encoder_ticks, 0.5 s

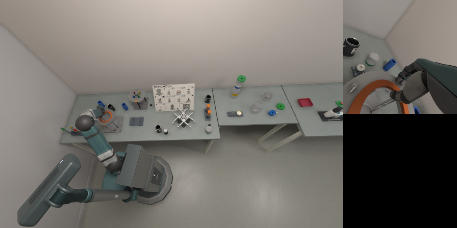R joints 53 30 113 -9 -3, 427 -459 192, 7 -14 -99, 63 -76 15, 26, tips 15 27 125, 21 67 125, 4 67 125. Torso joints 663. Base. Camera -434 101 1380, 15 -46 -87, -98 -18 -7
2647,2388,3338,1944,2019,26,15,27,125,21,67,125,4,67,125,663,0,0,2048

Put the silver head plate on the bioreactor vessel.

2647,2336,3328,2011,2017,26,15,26,125,21,67,125,4,68,125,663,0,0,2048
